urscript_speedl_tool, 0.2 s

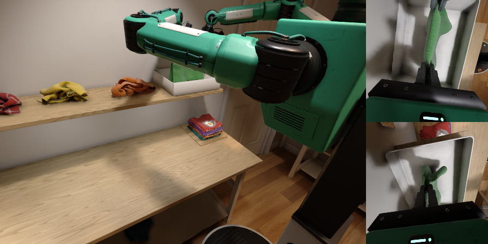R 114 209 1121, -18 98 8, 51 17 -85, 7. L -8 212 1048, 18 94 29, 50 16 -85, 9. Base. Camera 757, 3 51 86, 100 -7 0

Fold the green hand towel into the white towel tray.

speedl(in_tool([0.002, -0.029, 0.004, 0.66, 0.01, -0.08]), a=5) # right
rq_move(244) # right
speedl(in_tool([-0.004, -0.025, 0.003, 0.66, -0.01, 0.21]), a=5) # left
rq_move(244) # left
set_base([0.000, 0.000, 0.00])
